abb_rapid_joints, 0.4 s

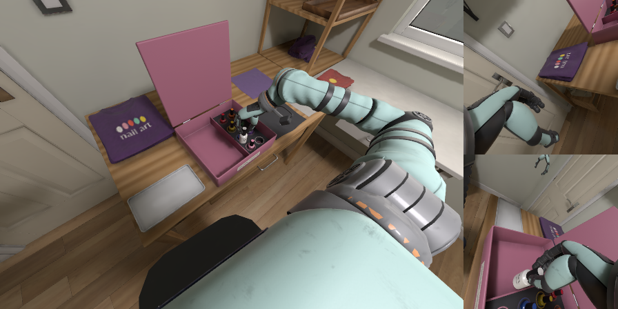R joints 11 78 -5 126 109 -71 4, 386 -289 181, 0 0 -100, 61 80 0, 10, tips 13 27 105, 19 49 106, 4 49 106. L joints 14 92 -3 121 99 -68 42, 438 361 243, 0 0 -100, -97 26 0, 46, tips 13 -9 105, 17 -69 106, 4 -68 106. Torso joints 258. Base. Head -32 52. Camera 111 -39 591, 43 -32 -84, -52 -85 6
T_ROB_R: MoveAbsJ [10.9,78.4,-5.0,125.6,108.9,-70.6,3.9], vmax, fine, tool0;
T_ROB_R: g_MoveTo 9.5;
T_ROB_R: Set_thumb [13.5,27.1,104.6];
T_ROB_R: Set_index [19.1,49.1,106.0];
T_ROB_R: Set_middle [3.7,49.2,105.5];
T_ROB_L: MoveAbsJ [14.0,92.3,-3.0,121.0,98.8,-67.9,42.2], vmax, fine, tool0;
T_ROB_L: g_MoveTo 46.5;
T_ROB_L: Set_thumb [13.0,-9.5,104.7];
T_ROB_L: Set_index [17.5,-68.7,105.6];
T_ROB_L: Set_middle [3.6,-68.4,105.5];
Set_torso [257.8];
Set_base [0.0,0.0,0.0];
Set_head [-31.8,52.2];

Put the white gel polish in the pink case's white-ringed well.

T_ROB_R: MoveAbsJ [1.4,78.9,5.4,113.3,120.5,-74.4,-13.8], vmax, fine, tool0;
T_ROB_R: g_MoveTo 0.0;
T_ROB_R: Set_thumb [16.1,44.5,98.8];
T_ROB_R: Set_index [16.9,37.3,101.7];
T_ROB_R: Set_middle [4.0,44.3,103.2];
T_ROB_L: MoveAbsJ [14.0,92.4,-3.1,121.0,98.8,-68.0,42.3], vmax, fine, tool0;
T_ROB_L: g_MoveTo 45.8;
T_ROB_L: Set_thumb [12.3,-9.8,104.6];
T_ROB_L: Set_index [17.2,-68.3,105.7];
T_ROB_L: Set_middle [3.7,-68.5,105.5];
